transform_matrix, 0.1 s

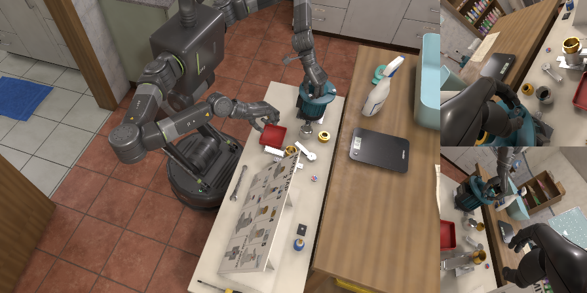R 435 -155 1064, 46 8 -88, 45 84 31, 35, tips 15 22 124, 23 72 126, 6 72 125, -10 40 66, -21 39 59. L 485 150 976, -1 1 -100, -93 36 1, 20, tips 14 -29 124, 24 -63 125, 7 -64 125, -10 -40 62, -22 -41 55. Base. Camera 708 -831 1976, -33 46 -82, 85 53 -4
right matrix: -0.762 0.453 0.462 0.435 0.544 0.836 0.077 -0.155 -0.351 0.310 -0.884 1.064; gripper: 0.035; thumb: 0.015 0.022 0.124; index: 0.023 0.072 0.126; middle: 0.006 0.072 0.125; ring: -0.010 0.040 0.066; little: -0.021 0.039 0.059
left matrix: -0.357 -0.934 -0.008 0.485 -0.934 0.357 0.009 0.150 -0.006 0.011 -1.000 0.976; gripper: 0.020; thumb: 0.014 -0.029 0.124; index: 0.024 -0.063 0.125; middle: 0.007 -0.064 0.125; ring: -0.010 -0.040 0.062; little: -0.022 -0.041 0.055
base: 0.000 0.000 0.000

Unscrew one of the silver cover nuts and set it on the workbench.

right matrix: -0.763 0.454 0.461 0.435 0.544 0.836 0.078 -0.155 -0.350 0.310 -0.884 1.064; gripper: 0.036; thumb: 0.015 0.021 0.125; ring: -0.011 0.040 0.066; little: -0.021 0.038 0.060
left matrix: -0.681 -0.732 0.000 0.486 -0.732 0.681 0.004 0.150 -0.003 0.003 -1.000 0.976; thumb: 0.015 -0.029 0.124; index: 0.024 -0.064 0.126; ring: -0.010 -0.040 0.063; little: -0.022 -0.041 0.057
